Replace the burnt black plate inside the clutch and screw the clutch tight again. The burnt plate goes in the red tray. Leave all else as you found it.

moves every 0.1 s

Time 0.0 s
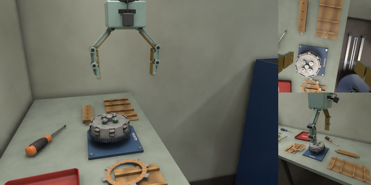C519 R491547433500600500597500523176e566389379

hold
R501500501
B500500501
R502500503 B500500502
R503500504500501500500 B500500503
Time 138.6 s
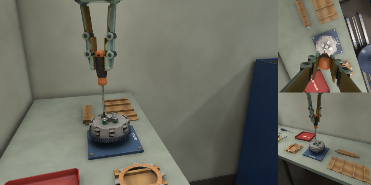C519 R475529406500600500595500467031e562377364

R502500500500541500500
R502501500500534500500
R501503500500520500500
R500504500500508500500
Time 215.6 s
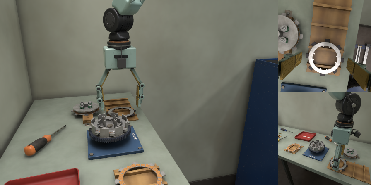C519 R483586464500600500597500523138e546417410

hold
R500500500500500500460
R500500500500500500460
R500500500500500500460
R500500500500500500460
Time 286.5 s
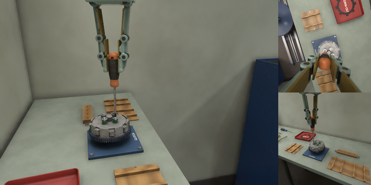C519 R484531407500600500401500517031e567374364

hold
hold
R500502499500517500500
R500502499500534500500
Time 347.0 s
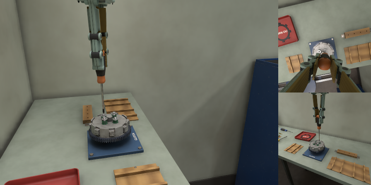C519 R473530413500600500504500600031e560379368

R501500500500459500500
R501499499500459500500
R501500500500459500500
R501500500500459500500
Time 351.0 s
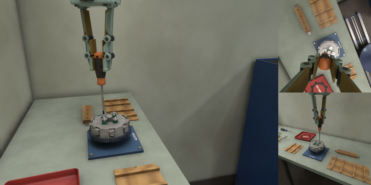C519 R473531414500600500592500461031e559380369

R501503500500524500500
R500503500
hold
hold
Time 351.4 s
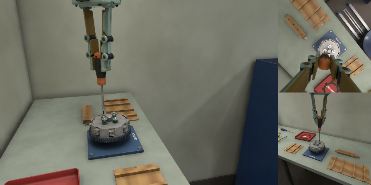C519 R473531414500600500582500443031e559380369

R500503500500518500500
R500503500500536500500
R501503500500542500500
R501503500500540500500
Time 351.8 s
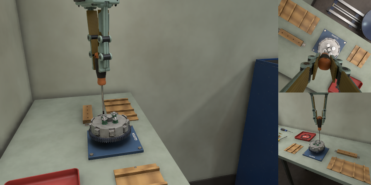C519 R473531414500600500559500420031e559380369

R501503500500526500500
hold
hold
R500503500500502500500
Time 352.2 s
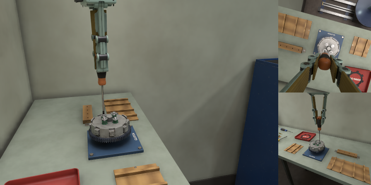C519 R473531414500600500534500406031e559380369

R500503500500505500500
R500503500500517500500
R501503500500527500500
R501503500500521500500
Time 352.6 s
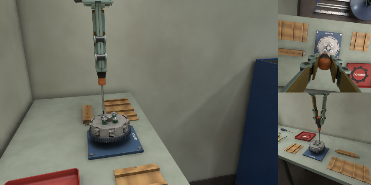C519 R473531414500600500515500401031e559380369

hold
hold
hold
R500496500500500500500
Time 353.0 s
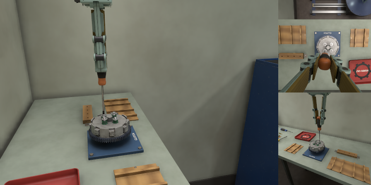C519 R473531414500600500509500400031e559380369

R500491499500496500500
R502490492500490500500
R503495484500484500500
R504500481500481500500
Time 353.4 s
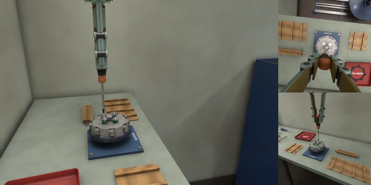C519 R474529411500600500523500403031e561378366

R504500482500479499500
R502500489500472499500
R499499496500464500500
R499499500499460500500
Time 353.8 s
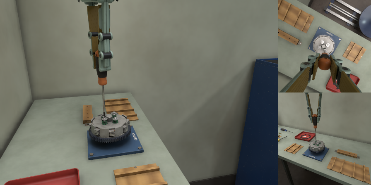C519 R475529406500600501562501421031e562376363

R499500501499459500500
R499500500500459500500
R499500500500459500500
R500499499500460500500
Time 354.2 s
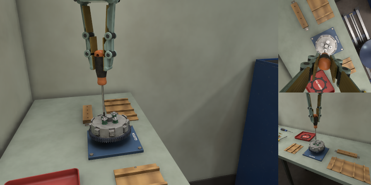C519 R475529406500600500596500472031e562376364

R500500499500460500500
R500500499500459500500
R499500499500459500500
R500500499500459500500
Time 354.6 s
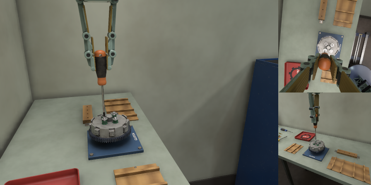C519 R475529405500600500594500533031e562376364

R500500499500459500500
R500499499500459500500
R500499500500459500500
R501500500500459500500
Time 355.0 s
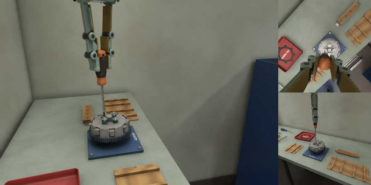C519 R475529405500600500558500582031e562376363

R501500499500459500500
R501500499500459500500
R501500500501462500500
R500502500500474500500
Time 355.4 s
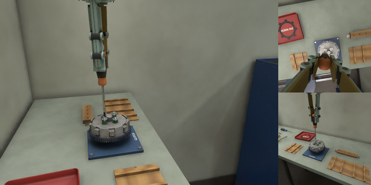C519 R475529405500600500501500600031e562376363

R500504499500487500500
R500505500500495500500
R500504500
hold
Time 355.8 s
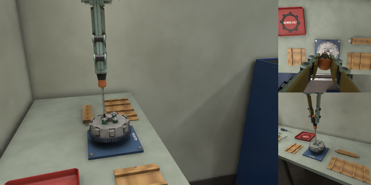C519 R475530405500600500488500599031e562377363

hold
R500503500500517500500
R500503500499533500500
R500502500499540500500
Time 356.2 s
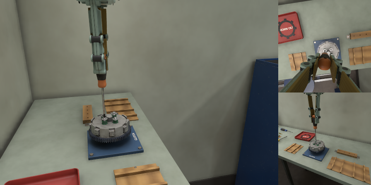C519 R475530405500600501505500600031e561377363

R500502500499540500500
R500502500500540500500
R499502501499540500500
R500502501499541500500
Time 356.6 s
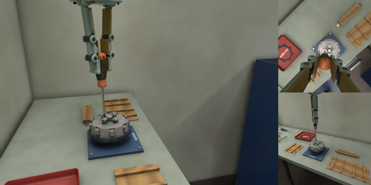C519 R475531405500600501566500575031e561377364

R500502501499541500500
R500502500500540500500
R500502500500540500500
R500502501500541500500
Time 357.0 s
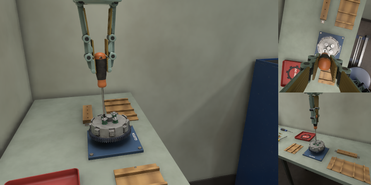C519 R474531405500600501597500524031e561377364

R501502501499541500500
R500502501499540500500
R501502500500541500500
R501502500500541500500
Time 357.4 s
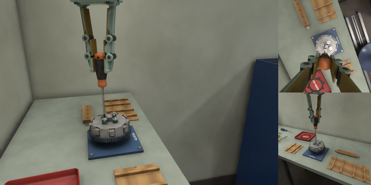C519 R475531406500600500593500464031e561377364

R501502501500540500500
R501502501499540500500
R501502501499540500500
R501502500500541500500
